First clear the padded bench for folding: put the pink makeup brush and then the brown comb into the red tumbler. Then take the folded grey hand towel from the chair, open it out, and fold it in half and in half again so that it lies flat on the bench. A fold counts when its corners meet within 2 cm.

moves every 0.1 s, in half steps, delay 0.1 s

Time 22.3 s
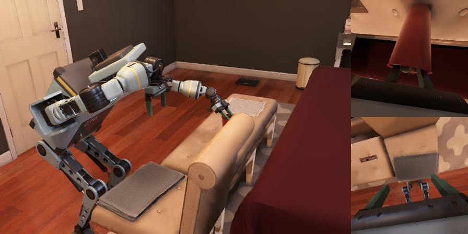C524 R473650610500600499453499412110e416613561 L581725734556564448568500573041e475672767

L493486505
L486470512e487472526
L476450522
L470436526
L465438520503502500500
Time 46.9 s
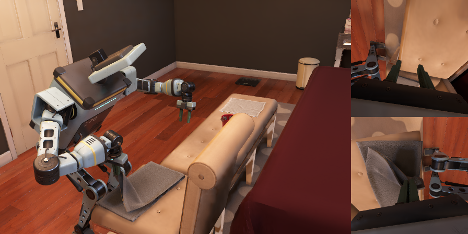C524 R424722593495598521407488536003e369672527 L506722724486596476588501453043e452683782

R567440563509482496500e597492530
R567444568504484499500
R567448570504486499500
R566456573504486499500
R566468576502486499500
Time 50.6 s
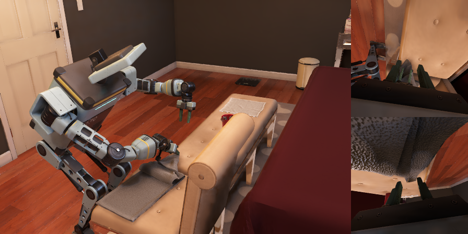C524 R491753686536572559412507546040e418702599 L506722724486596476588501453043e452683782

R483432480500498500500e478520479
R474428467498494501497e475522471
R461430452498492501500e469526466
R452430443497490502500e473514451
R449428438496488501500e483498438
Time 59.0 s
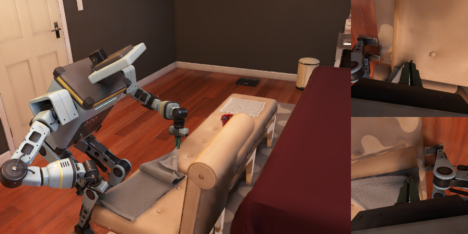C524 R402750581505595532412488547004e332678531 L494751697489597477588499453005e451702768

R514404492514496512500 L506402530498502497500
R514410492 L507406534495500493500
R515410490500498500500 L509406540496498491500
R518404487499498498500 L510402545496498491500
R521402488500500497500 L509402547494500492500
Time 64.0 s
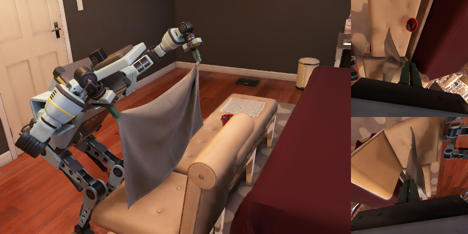C524 R437633560539587531418517555004e364639523 L532630740533587463581454464005e459631785

hold
hold
hold
hold
hold
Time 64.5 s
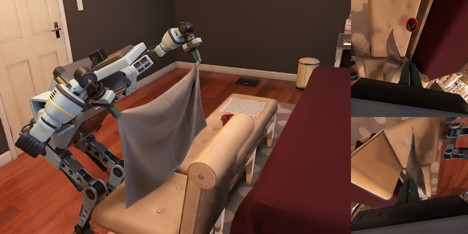C524 R437633560539587531418517555004e364639523 L532630740533587463581454464005e459631785

hold
hold
hold
hold
hold
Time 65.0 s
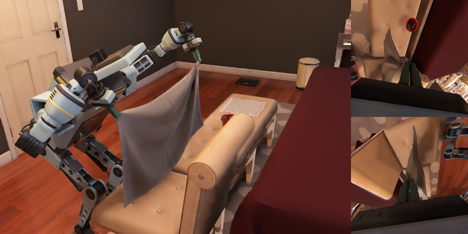C524 R437633560539587531418517555004e364639523 L532630740533587463581454464005e459631785

hold
hold
hold
hold
hold
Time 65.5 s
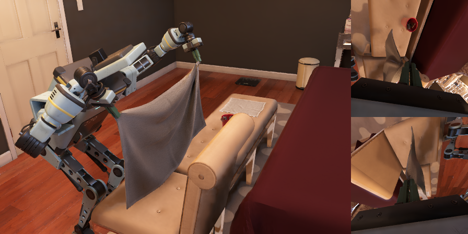C524 R437633560539587531418517555004e364639523 L532630740533587463581454464005e459631785

hold
hold
hold
hold
hold
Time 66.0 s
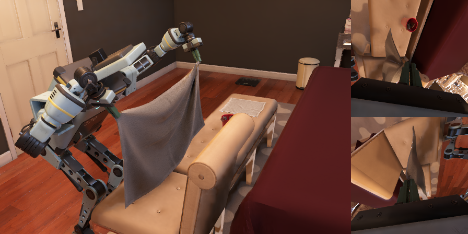C524 R437633560539587531418517555004e364639523 L532630740533587463581454464005e459631785

hold
hold
hold
hold
hold
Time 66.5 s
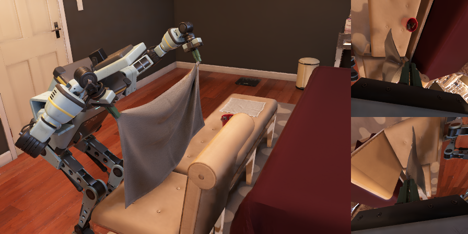C524 R437633560539587531418517555004e364639523 L532630740533587463581454464005e459631785

hold
hold
hold
hold
hold
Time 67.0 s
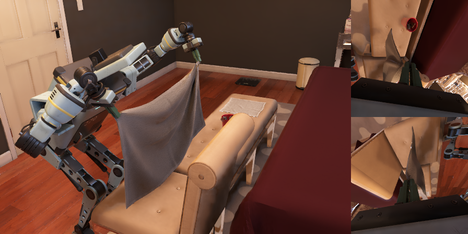C524 R437633560539587531418517555004e364639523 L532630740533587463581454464005e459631785

hold
hold
hold
hold
hold
hold
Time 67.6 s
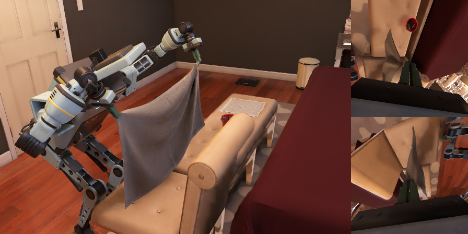C524 R437633560539587531418517555004e364639523 L532630740533587463581454464005e459631785

hold
hold
hold
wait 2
R514500492499502498500 L514502492502498499500
R533502481 L534506483
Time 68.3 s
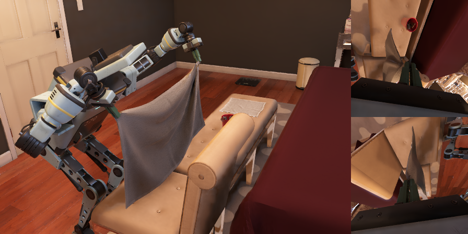C524 R437633560539587531418517555004e364639523 L532630740533587463581454464005e459631785

R557504467494504499500 L560510470503496498500
R575504454492506499500 L580514461505494497500
R586504449492506499500 L588516455507494495500
R588504448492506499500 L591518455507494495500
R589506449490508500500e559480522 L593518454507492495500
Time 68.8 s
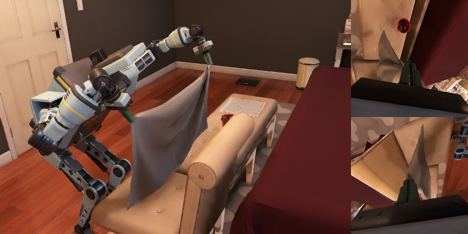C524 R455634550540588525420520557004e375638525 L550634731536588469582454465005e464619776

R589504449490508500500e560478526 L593516454507492495500
R586504449490508500500e560476529 L590516454508494494500
R579508452492506499500 L583520458508494497500
R556514465492504503500 L561526472507496503500
R529522482495498506500 L532530487505500511500
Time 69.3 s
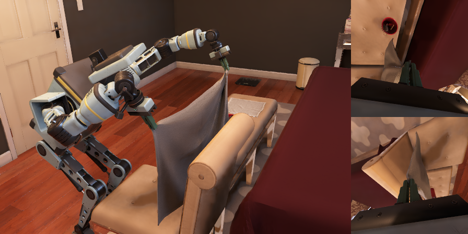C524 R477636537540590517423523560004e392633532 L573640719539589477583456466005e478610753

R496532501499492513500 L498536504503504522500
R472542512502488520500 L473544514502508530500
R458550520503488522500e488516489 L457550523501510533500
R448554527505488521500e472514481 L449554529501510533500
R440560530504492517500e454526473 L441560532501508526500
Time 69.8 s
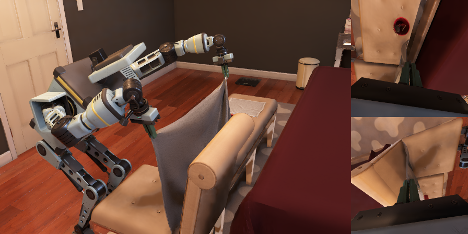C524 R473647539525595520416511553004e394635533 L569651722516596478589477460005e486614743

R437570532504496509500e445538468 L437570532498506518500
R434574535502496506500 L434572535498504514500
R428582536503496508500 L431576537499504513500
R429582538503498508500 L429576535499504513500
R429584538503498508500 L431580537498504514500
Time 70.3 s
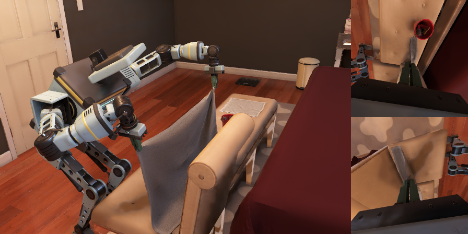C524 R456667548516596522413503550004e379645526 L552670731499597477589490456005e479621761

R429582538502498506500 L431580537498504514500
R428584536502498506500 L431580537498504514500
R428584536503498508500e434522493 L431578537499504513500
R429582538503498508500e439522497 L431578537500504514500
R431580537505496507500e441526500 L432578536499504513500
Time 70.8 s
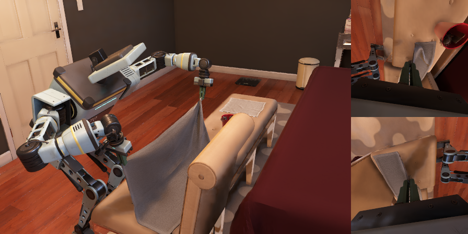C524 R437689558510597524412497548004e361654522 L533692741487596476588500453005e468635778

R428584536506498505500 L431582537500504510500
R429582535509498506500 L433578537
R431582537510498507500 L433578537500500500500
R431582537512498506500 L431580537
R429582535512498506500 L431580537500498500500e426578523
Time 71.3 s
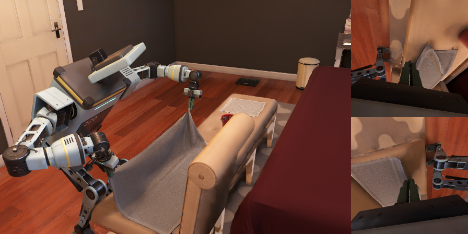C524 R418712568504595531412489546004e345659523 L515713751482595475587504451005e454655789

R429582535512498506500 L431578537502498499500
R429584535512498506500 L431580537
R431582537512498506500 L432580536
R431582537512498506500 L433580537502500499500
R431580534510498507500 L433578537502498499500
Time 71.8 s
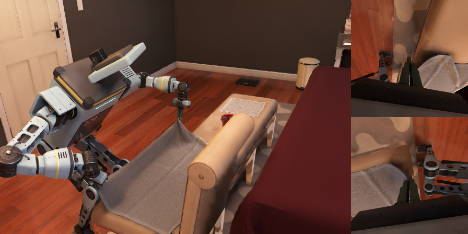C524 R400734578498591541412479542004e333661526 L496735761483595476588504452005e433673793

R436574531509500506500 L437572532
R450558523508500504500 L451556525
R466540517505500504500 L467538519
R484520509 L485518510
R495506503501498502500
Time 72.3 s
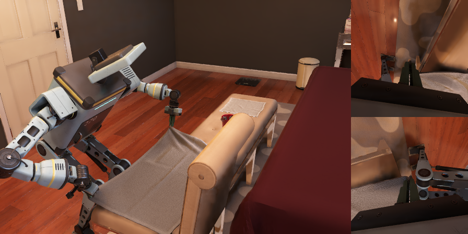C524 R386750584494588548413472540004e329665527 L483750768483596476588503453005e418680793

L500500500
hold
L500500500
hold
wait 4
R503482498501500502500 L497484502503500498500
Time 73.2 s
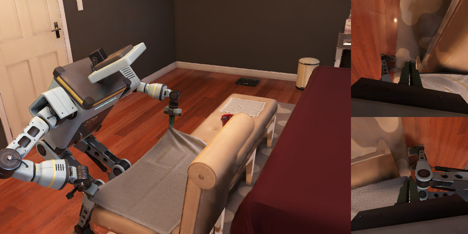C524 R386750584493588548412472539004e329665527 L483750768483596476588503453005e418680793

R508460497502498503500 L492464506505500497500
R514432495503498505500 L485438510509500496500
R521410495505496507500 L482418513513500494500
R523396494504496509500 L480408514516500491500
R524394495505496511500 L479406515516500491500
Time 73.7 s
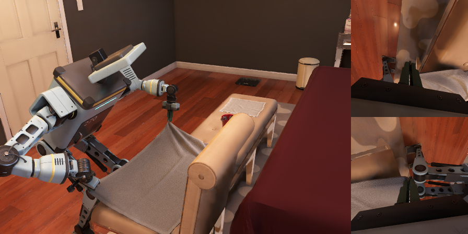C524 R389737583490586549413468537004e329661527 L480738769488598482588502453005e412677795

R521394495507494510500e517476490 L480406517514500492500
R523394494506494508500e523480491 L480406517514500492500e474462511
R523394494506496508500 L479408515514502492500e473434517
R524394495506496508500 L479406515514502492500e475416517
R524394495506496508500 L480404514514500492500
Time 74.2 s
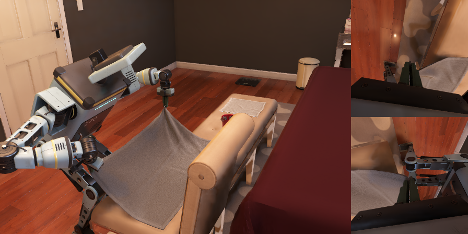C524 R395708582481583552414460532004e334656525 L475713773496600495588501453005e403668797

R520396498505496507500 L485404513515500490500e476432505
R516398498498498497500 L488402514513502484500e471442501
R510404500491500487500 L489398512511502480500e469456498
R508408504487500482500 L494396512511502478500e470466496
R509408506486500480500 L495396511511504478500e480474497
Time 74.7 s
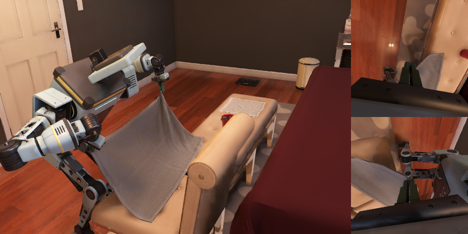C524 R400681581481584551413462531004e341652523 L471686777509599507588495452005e396653798

R508410504488500479500 L497396510510504476500e483484497
R506410505489500481500 L495396511510502476500e477468495
R506410505487500482500 L495398511510502476500e481464494
R506418505487500482500 L497406510509504479500
R505438504492500486500 L499430508506502484500
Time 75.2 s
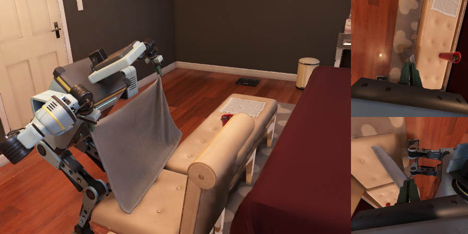C524 R402656583497592540408482535004e348644522 L470658779531594516584481448005e391644797

R503460500494500492500 L499454506505502489500
R502482499 L500478500
hold
R500500500
hold
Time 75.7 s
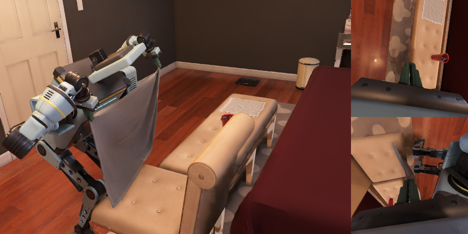C524 R402647583504593535407490536004e352639522 L469646780539590518581476446005e391642797

hold
hold
hold
hold
hold
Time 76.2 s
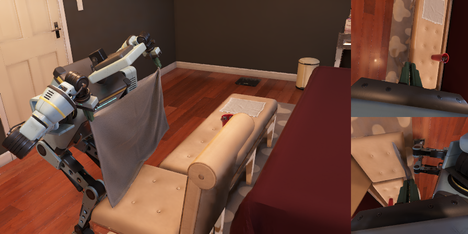C524 R402647583504593535407490536004e352639522 L469647780539590518581476446005e391642797

hold
hold
hold
hold
hold
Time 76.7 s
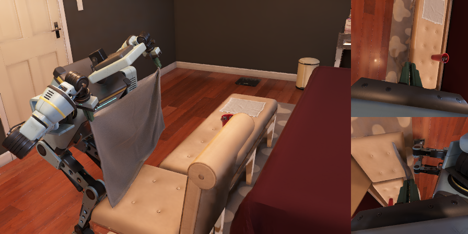C524 R402647583504593535407490536004e352639522 L469647780539590518581476446005e391642797

hold
hold
hold
hold
hold
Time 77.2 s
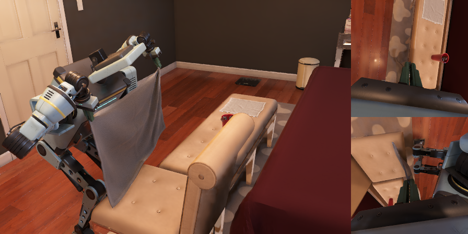C524 R402647583504593535407490536004e352639522 L469647780539590518581476446005e391642797

hold
hold
hold
hold
hold
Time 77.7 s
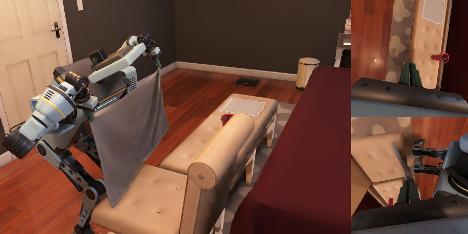C524 R402647583504593535407490536004e352639522 L469647780539590518581476446005e391642797

hold
hold
hold
hold
hold
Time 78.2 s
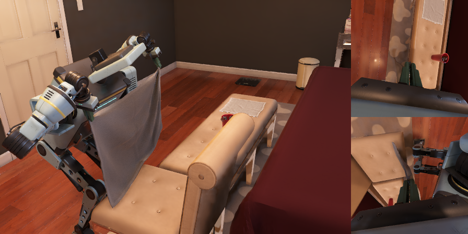C524 R402647583504593535407490536004e352639522 L469647780539590518581476446005e391642797

hold
hold
hold
hold
hold
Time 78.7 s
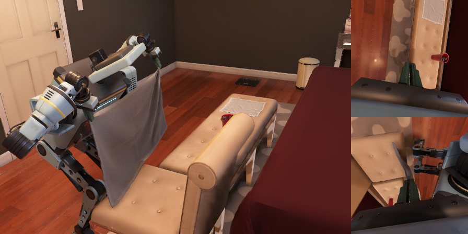C524 R402647583504593535407490536004e352639522 L469647780539590518581476446005e391642797

hold
hold
hold
hold
hold
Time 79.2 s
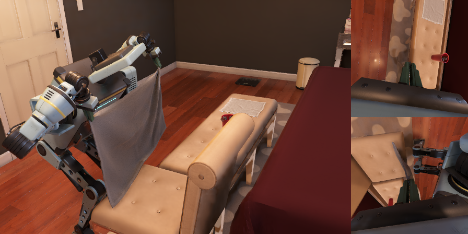C524 R402647583504593535407490536004e352639522 L469647780539590518581476446005e391642797

hold
hold
hold
hold
hold
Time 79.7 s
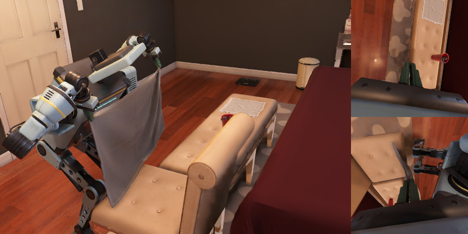C524 R402647583504593535407490536004e352639522 L469647780539590518581476446005e391642797

hold
hold
hold
hold
hold
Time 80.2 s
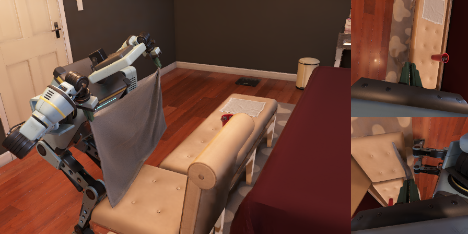C524 R402647583504593535407490536004e352639522 L469647780539590518581476446005e391642797

R502498499498500497500 L509508499500500500500
R506496498498502494500e493490500 L517520496500498503500
R511492495497504492500e490486503 L529536489499498508500
R514490492494504492500e494484502 L537548483497498510500
R522492489493504490500 L547548479497498510500
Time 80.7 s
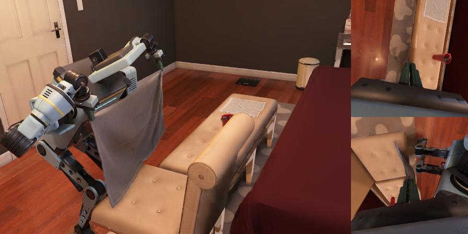C524 R404646583507594534407494537004e351638522 L473651779536592518582478447005e394641797

R528496488493504490500 L554540476499498508500
R538502481494506495500 L571526469500498503500e584504512
R547508477494510502500e523492501 L584512463499498496500e602518509
R555510474495510503500e524486503 L592504460500498493500e607518503
R558510471494510502500 L592500460499498491500e610522493
